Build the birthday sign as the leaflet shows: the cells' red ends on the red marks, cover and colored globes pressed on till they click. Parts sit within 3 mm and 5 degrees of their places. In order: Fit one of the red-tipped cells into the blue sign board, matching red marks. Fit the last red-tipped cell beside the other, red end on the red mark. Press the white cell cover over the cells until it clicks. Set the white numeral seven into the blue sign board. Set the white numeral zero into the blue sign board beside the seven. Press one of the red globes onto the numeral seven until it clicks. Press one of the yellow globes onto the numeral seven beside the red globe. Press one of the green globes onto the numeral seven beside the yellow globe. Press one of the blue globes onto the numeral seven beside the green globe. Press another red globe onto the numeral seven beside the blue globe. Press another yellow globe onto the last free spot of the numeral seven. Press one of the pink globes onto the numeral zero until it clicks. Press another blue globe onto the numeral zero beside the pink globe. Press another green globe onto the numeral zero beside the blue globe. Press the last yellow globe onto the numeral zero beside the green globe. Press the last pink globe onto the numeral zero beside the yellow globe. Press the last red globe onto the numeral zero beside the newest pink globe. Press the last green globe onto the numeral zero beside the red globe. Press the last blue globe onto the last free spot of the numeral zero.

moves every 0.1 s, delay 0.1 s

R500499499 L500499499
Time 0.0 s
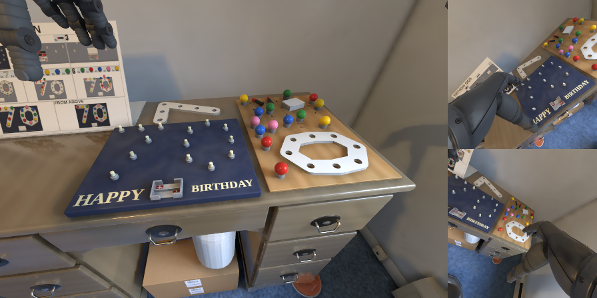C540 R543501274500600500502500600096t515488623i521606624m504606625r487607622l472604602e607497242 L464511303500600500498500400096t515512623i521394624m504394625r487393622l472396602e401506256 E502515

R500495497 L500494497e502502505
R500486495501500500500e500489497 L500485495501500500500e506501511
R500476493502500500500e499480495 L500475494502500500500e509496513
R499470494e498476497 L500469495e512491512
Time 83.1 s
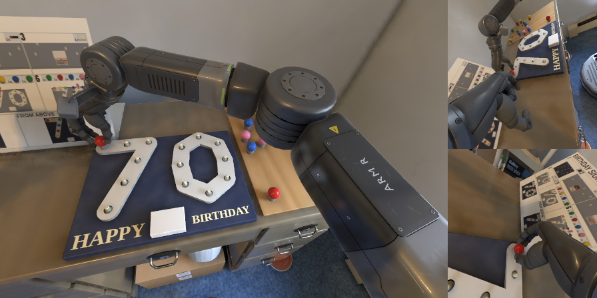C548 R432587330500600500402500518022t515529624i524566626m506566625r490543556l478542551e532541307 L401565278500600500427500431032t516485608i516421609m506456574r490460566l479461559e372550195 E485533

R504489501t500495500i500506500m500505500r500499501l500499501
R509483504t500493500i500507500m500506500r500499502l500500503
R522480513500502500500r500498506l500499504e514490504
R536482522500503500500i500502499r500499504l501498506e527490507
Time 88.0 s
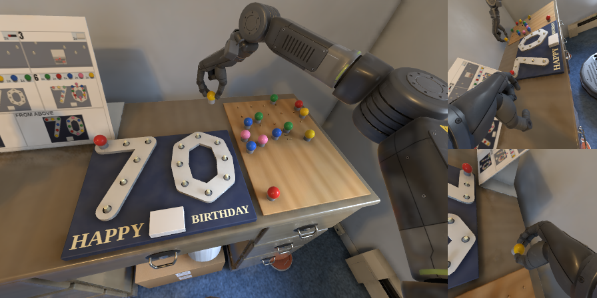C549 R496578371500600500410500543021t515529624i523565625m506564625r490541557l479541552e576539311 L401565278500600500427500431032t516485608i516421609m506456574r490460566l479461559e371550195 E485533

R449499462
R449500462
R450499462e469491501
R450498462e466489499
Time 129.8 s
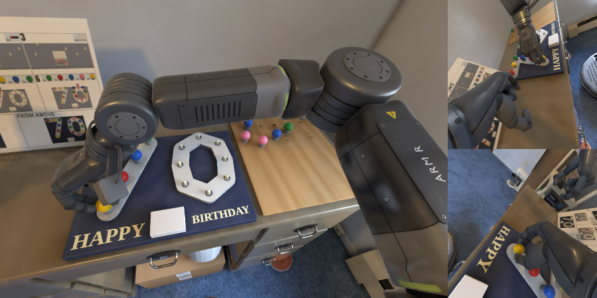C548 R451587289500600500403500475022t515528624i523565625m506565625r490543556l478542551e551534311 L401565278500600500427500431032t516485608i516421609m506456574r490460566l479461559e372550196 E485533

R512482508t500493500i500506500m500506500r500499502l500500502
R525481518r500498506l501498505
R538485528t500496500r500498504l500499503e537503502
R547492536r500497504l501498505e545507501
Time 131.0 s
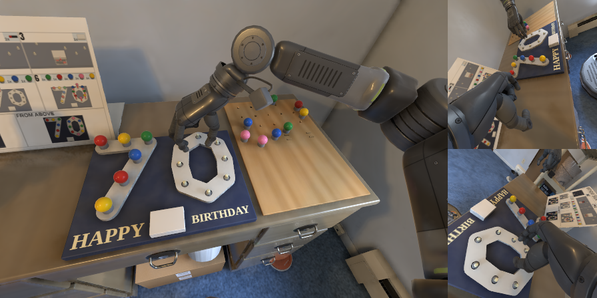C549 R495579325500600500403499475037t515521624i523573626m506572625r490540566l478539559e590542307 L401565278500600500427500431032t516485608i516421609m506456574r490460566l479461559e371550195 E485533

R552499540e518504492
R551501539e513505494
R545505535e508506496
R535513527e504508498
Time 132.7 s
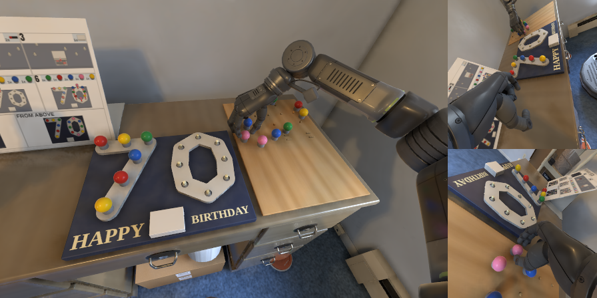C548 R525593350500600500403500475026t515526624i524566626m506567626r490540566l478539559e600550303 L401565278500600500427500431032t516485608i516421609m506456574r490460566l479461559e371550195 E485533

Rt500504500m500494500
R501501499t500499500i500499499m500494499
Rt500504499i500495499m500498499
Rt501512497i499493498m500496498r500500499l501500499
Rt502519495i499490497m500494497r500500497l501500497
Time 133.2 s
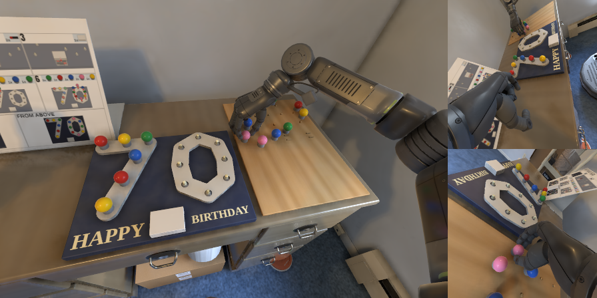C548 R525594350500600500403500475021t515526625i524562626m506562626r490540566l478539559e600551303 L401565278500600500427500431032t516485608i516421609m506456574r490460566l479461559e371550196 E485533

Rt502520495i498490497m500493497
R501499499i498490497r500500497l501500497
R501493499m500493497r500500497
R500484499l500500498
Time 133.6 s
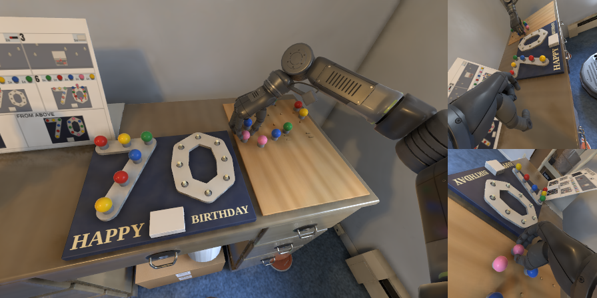C548 R525594350500600500403500475019t515528625i524562626m506562625r490540562l479539556e600551303 L401565278500600500427500431032t516485608i516421609m506456574r490460566l479461559e371550196 E485533

R495472499r500500497l500500498
R486464497e488483506
R469468495i498489497r500501497l500501498e479482510
R453478493e469486514
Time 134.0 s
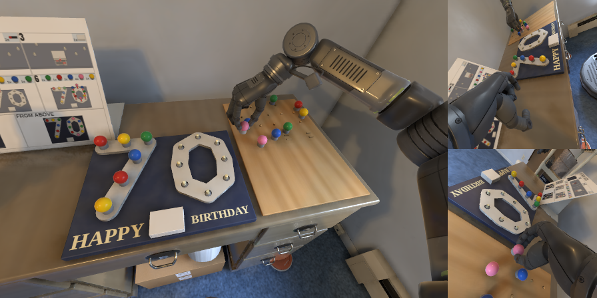C549 R521582349500600500403500475019t515528625i524562626m506562625r490540559l479539554e598547304 L401565278500600500427500431032t516485608i516421609m506456574r490460566l479461559e371550195 E485533

R444490491e462492516
R443496491i498489496r500501499l500501499e461495514
R450502492e464499511
R461506493e470502509
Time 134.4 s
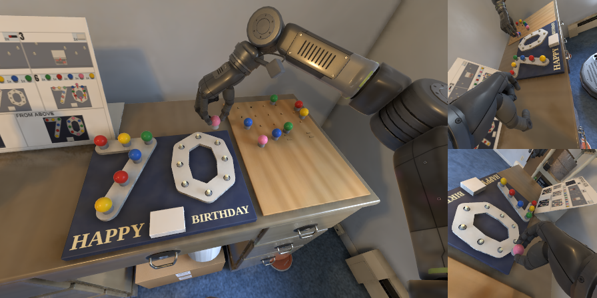C549 R499579345500600500403500475019t515528625i524562626m506562625r490541557l478541552e585542309 L401565278500600500427500431032t516485608i516421609m506456574r490460566l479461559e371550195 E485533

R477510496t503518494r499501499l500501499e482504505
R491511498
R499507499
R501503499
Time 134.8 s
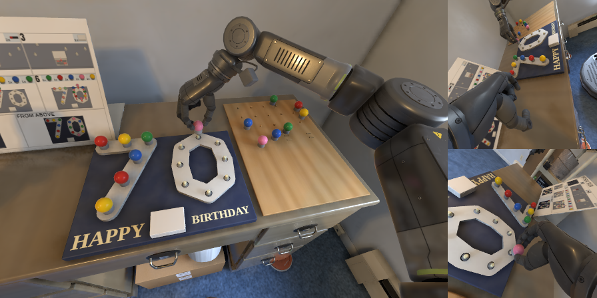C548 R491583344500600500403500475019t515528624i524562626m506562625r490542556l478542551e577543311 L401565278500600500427500431032t516485608i516421609m506456574r490460566l479461559e371550195 E485533

hold
hold
hold
R501501499
R500503499
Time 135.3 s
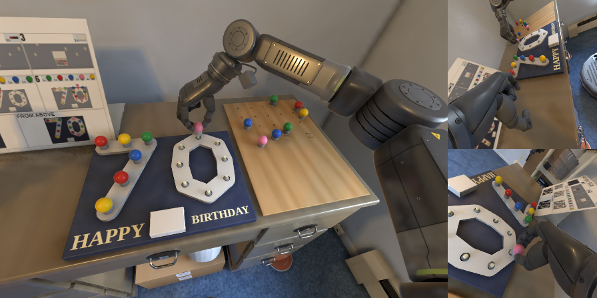C548 R491584344500600500403500475019t515528624i524562626m506562625r490542556l478542551e577544311 L401565278500600500427500431032t516485608i516421609m506456574r490460566l479461559e371550195 E485533

R500505499
R501505499
R501506499
R501507499
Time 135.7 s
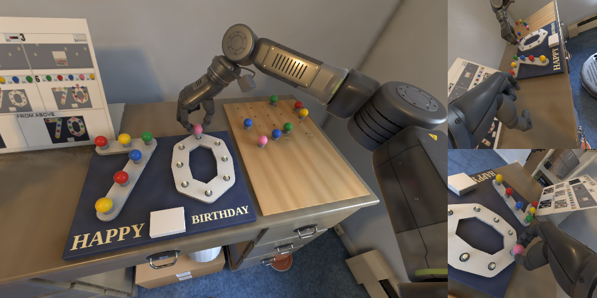C548 R490586344500600500403500475019t515528624i524562626m506562625r490542556l478542551e577545311 L401565278500600500427500431032t516485608i516421609m506456574r490460566l479461559e371550195 E485533

R501509499t504518495r500501500
R502510499
R502512499
R501513499
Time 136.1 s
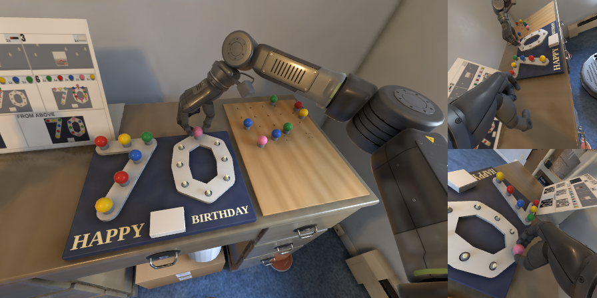C548 R490588345499600501403499475019t515527624i524562626m506561625r490543556l478542551e578547312 L401565279500600500427500431032t516485608i516421609m506456574r490460566l479461559e371550196 E485533

R501508500
R501503499t502519495
R502500499
R502497499
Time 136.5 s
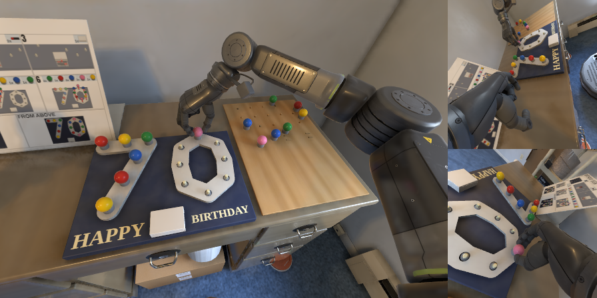C548 R490589345499600500403500475019t515527624i524561626m506561625r490543556l478542551e577547312 L401566279500600500427500431032t516485608i516421609m506456574r490460566l479461559e371550196 E485533

hold
hold
hold
R501498499
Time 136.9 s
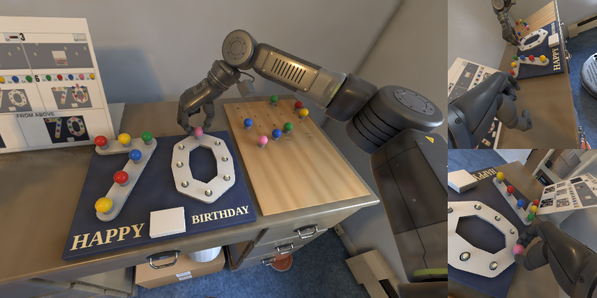C548 R490588344500600500403500475019t515527624i524562626m506561625r490543556l478542551e578547311 L401565278500600500427500431032t516485608i516421609m506456574r490460566l479461559e371550195 E485533

hold
Rt501509498i499495498m500496498
Rt500500499i500499500m500499500
Rt500499500i500501500m500501500
Rt500499500i500502500m500502500
Rt500499500i500502500m500502500
Rt500498500i500503500m500503500
Rt500493500i500510500m500509500r500499502l501498502
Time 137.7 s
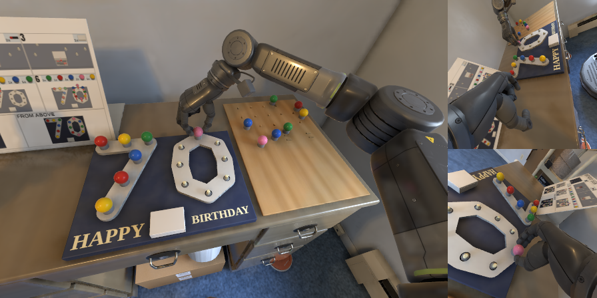C548 R490588344500600500403500475024t514525624i525564626m506564625r490543556l478542551e578547312 L401565278500600500427500431032t516485608i516421609m506456574r490460566l479461559e371550195 E485533

Rt501495500r500498506l500499503
Rt501498500i499506499r500499505l501498506
Rm500502500r500499503l500499504
Ri499500500r500500502
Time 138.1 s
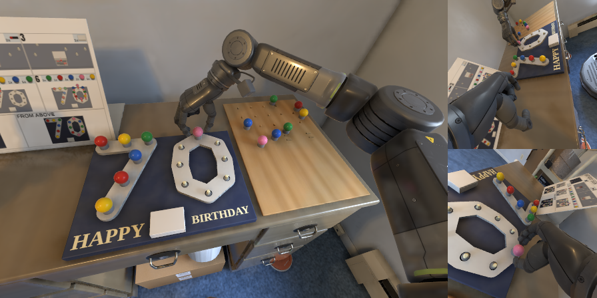C548 R490588344500600500403500475038t515520624i524573626m506572625r490541561l478540555e578547312 L401565278500600500427500431032t516485608i516421609m506456574r490460566l479461559e371550195 E485533

Rr500500502l500500502
Rr500500502
Rr500500502
Rr500500502l501500501
R501498499
R502494500
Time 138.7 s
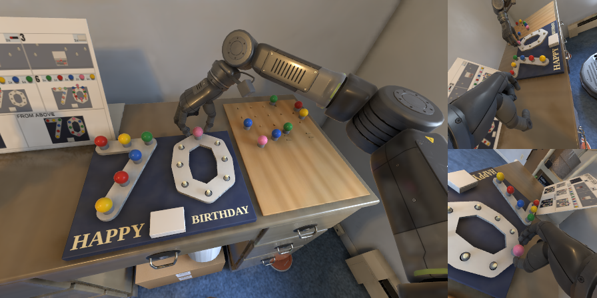C548 R490588344500600500403500475037t515521624i523573626m506573625r490541565l479540559e578547312 L401565278500600500427500431032t516485608i516421609m506456574r490460566l479461559e371550195 E485533

R504486501r500499501l500500501
R514481506e504490499
R528481513e510490497
R543485521e517495495
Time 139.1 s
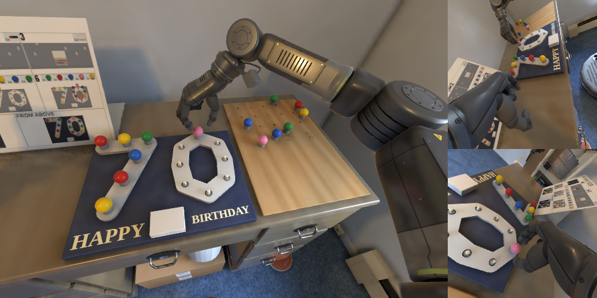C549 R494582346500600500403500475037t515521624i523573626m506573625r490540566l479539560e579544311 L401565278500600500427500431032t516485608i516421609m506456574r490460566l479461559e371550195 E485533

R553491526e518500495
R558498528e517503495
R558500528e513503496
R551505524e508504499
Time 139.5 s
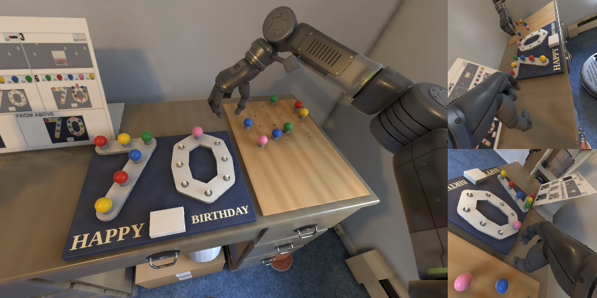C548 R514580357499600500403499475037t515521624i523573626m506573625r490540566l479540560e586544309 L401565278500600500427500431032t516485608i516421609m506456574r490460566l479461559e371550195 E485533

R540513519e505507499
R525518512
R512517505
R504512500
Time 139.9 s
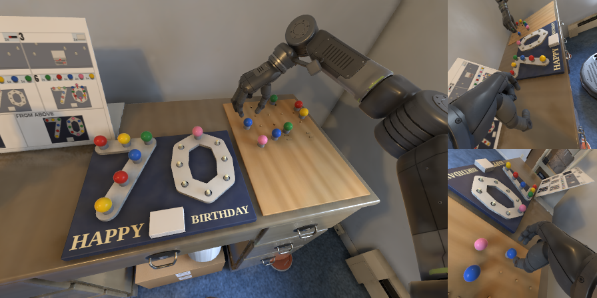C549 R528585364499600500403499475037t515521624i523573626m506573625r490540566l479540560e589546308 L401565278500600500427500431032t516485608i516421609m506456574r490460566l479461559e371550195 E485533

R500506499
R500502500
hold
hold
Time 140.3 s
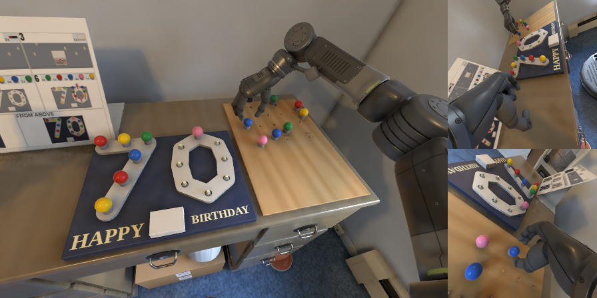C549 R528588364500600500403500475037t515521624i523573626m506573625r490540566l479540560e590548308 L401565278500600500427500431032t516485608i516421609m506456574r490460566l479461559e371550195 E485533

hold
R501506499t500505500i500494500m500495500
R501512499
R501515499t500505500i500494500m500495500
R500511499t500504500i500494500m500495500
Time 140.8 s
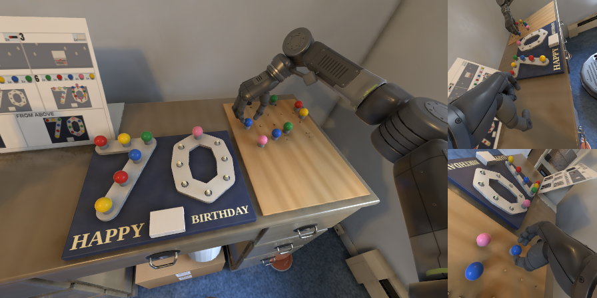C549 R529591364500600500403500475028t515525624i523568626m506568625r490540566l479540560e590549308 L401565278500600500427500431032t516485608i516421609m506456574r490460566l479461559e371550195 E485533

R500506499t500504500i500494500m500495500
Rt500504500i500494500m500495500
Rt500499500i500500499m500495500
Rt500504499i500496499m500498499
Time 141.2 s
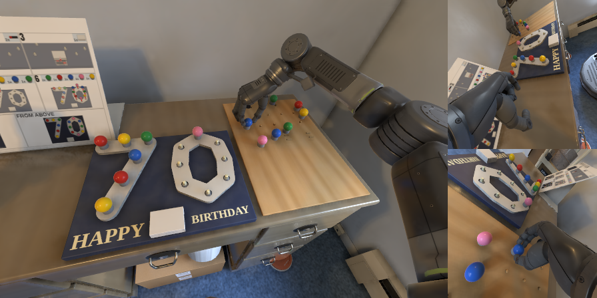C548 R528594364500600500403500475022t515527625i524564626m506563626r490540566l479540560e590551308 L401565278500600500427500431032t516485608i516421609m506456574r490460566l479461559e371550195 E485533

Rt501511497i499493498m500496498r500501498l500500498
Rt501518495i499490498m500494497r500500497
Rt501519495i498490497m499493497r500500497l501500497
R502499499m499492497r500500497
R501493499t502518495i498490497r500500497l501501498
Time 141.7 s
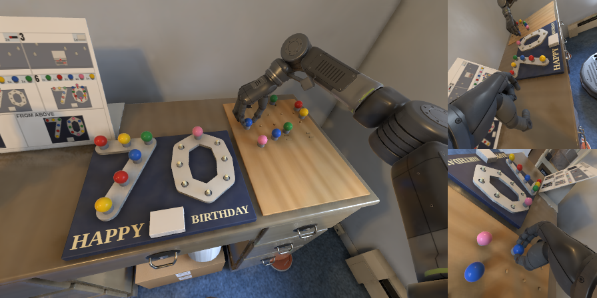C548 R528594364500600500403500475020t515528624i524563626m506562625r490540563l479540557e590551308 L401565278500600500427500431032t516485608i516421609m506456574r490460566l479461559e371550195 E485533

R500484499r500500497l501500498
R497472495r500500497l500500498
R491464489e499482500
R479468477r500501497l500500498e502483499
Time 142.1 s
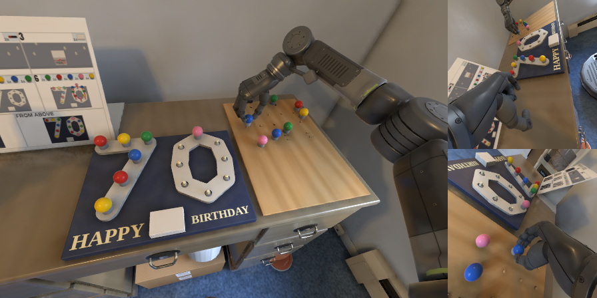C549 R528588364500600500403500475019t515528624i524563626m506562625r490540560l479540555e590548308 L401565278500600500427500431032t516485608i516421609m506456574r490460566l479461559e371550195 E485533

R468477466e504488498
R462489459l500501498e504495498
R461496458e502498499
R465503462r500501499l500501499e498500501
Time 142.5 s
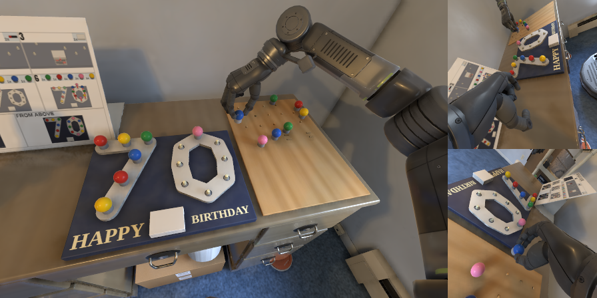C549 R517579352500600500403500475019t515528624i524563626m506562625r490541557l479540552e592543307 L401565278500600500427500431032t516485608i516421609m506456574r490460566l479461559e371550195 E485533

R472507470
R484509482
R494511492i499489497r499501499l500501499
R500507498
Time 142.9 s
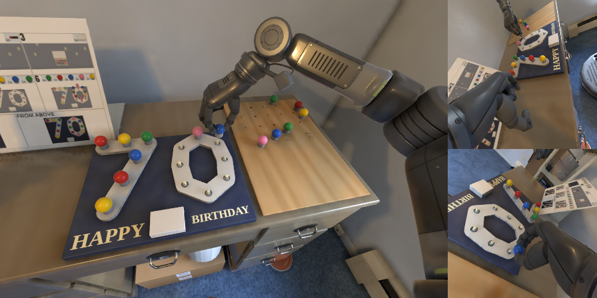C548 R505581340500600500403500475019t515528624i524563626m506562625r490542556l478541552e591544307 L401565278500600500427500431032t516485608i516421609m506456574r490460566l479461559e371550195 E485533

R501503499
R501500499
hold
hold
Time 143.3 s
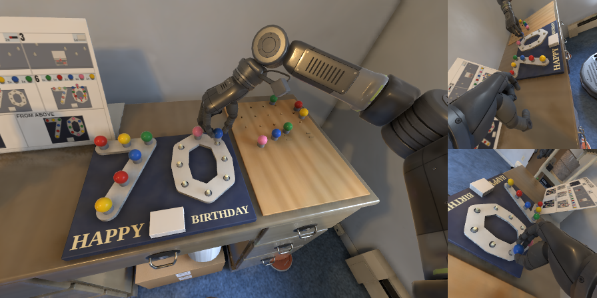C548 R504584339500600500403500475019t515528624i524563626m506562625r490542556l478542551e592545307 L401565278500600500427500431032t516485608i516421609m506456574r490460566l479461559e371550195 E485533

R501501499
R501503499
R501504499
R501504499
R501506499
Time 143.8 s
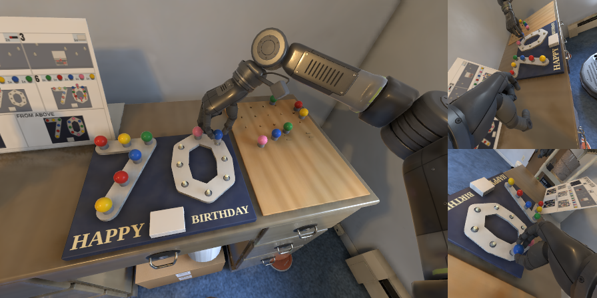C548 R504585339500600500403500475019t515528624i524562626m506562625r490542556l478542551e592546307 L401565278500600500427500431032t516485608i516421609m506456574r490460566l479461559e371550195 E485533

R501508499
R501510499
R501510499
R501511499
